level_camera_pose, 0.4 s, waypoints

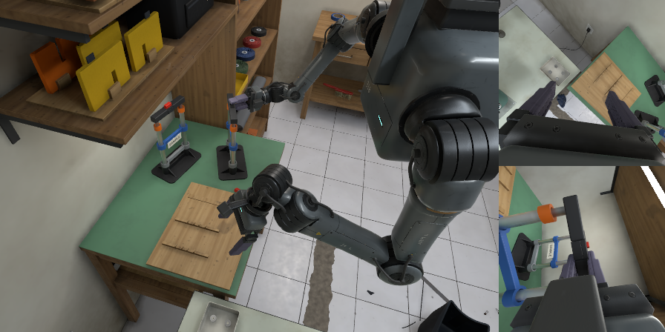R -29 778 1073, -88 0 -47, 0 -100 0, 24. L -13 716 444, -43 90 -3, -31 -11 94, 94. Base. Camera 1088, 4 73 69, 100 -5 0
R493694518412500453500400500024 L497679361457590497469489594094 B500500500

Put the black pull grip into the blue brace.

R493695518412500453500400500042
